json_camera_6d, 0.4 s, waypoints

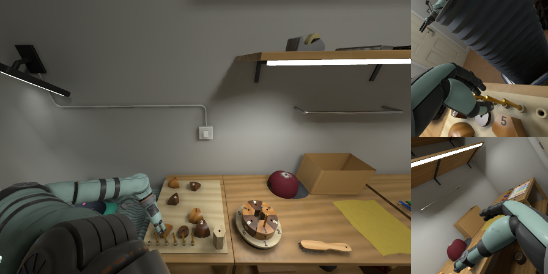R 426 435 160, -25 -45 86, 97 -19 18, 81, tips 13 -10 103, 18 89 104, 3 90 105. L -199 381 573, 3 88 48, -75 -30 59, 22, tips 13 -22 104, 18 -56 105, 3 -57 105. Base. Head 46 28. Camera 1539, -1 -88 -48
{"right": {"position": [0.426, 0.435, 0.160], "rotation": [-0.079, -0.876, -0.476, 0.966, -0.185, 0.180], "gripper": 0.081, "thumb": [0.013, -0.010, 0.103], "index": [0.018, 0.089, 0.104], "middle": [0.003, 0.090, 0.105]}, "left": {"position": [-0.199, 0.381, 0.573], "rotation": [-0.664, 0.378, -0.645, -0.747, -0.298, 0.595], "gripper": 0.022, "thumb": [0.013, -0.022, 0.104], "index": [0.018, -0.056, 0.105], "middle": [0.003, -0.057, 0.105]}, "base": [0.000, 0.000, 0.000], "head": [0.809, 0.489]}

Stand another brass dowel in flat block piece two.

{"right": {"position": [0.426, 0.435, 0.160], "rotation": [-0.078, -0.876, -0.475, 0.966, -0.184, 0.180], "gripper": 0.081, "thumb": [0.013, -0.010, 0.103], "index": [0.018, 0.089, 0.104], "middle": [0.003, 0.090, 0.105]}, "left": {"position": [-0.222, 0.396, 0.575], "rotation": [-0.646, 0.381, -0.661, -0.763, -0.296, 0.575], "gripper": 0.022, "thumb": [0.013, -0.022, 0.104], "index": [0.018, -0.056, 0.105], "middle": [0.004, -0.057, 0.105]}, "base": [0.000, 0.000, 0.000], "head": [0.808, 0.488]}
